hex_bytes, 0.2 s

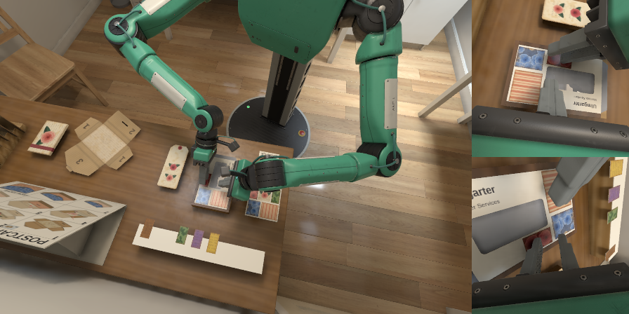R -109 723 248, -13 77 -63, -16 -64 -75, 25. L -44 698 221, -61 78 14, 21 -1 98, 0. Base. Camera 781, 0 91 41, 100 0 0

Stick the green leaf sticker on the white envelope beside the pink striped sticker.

800800800800800800C5C8007FD804800800800FFF800800800
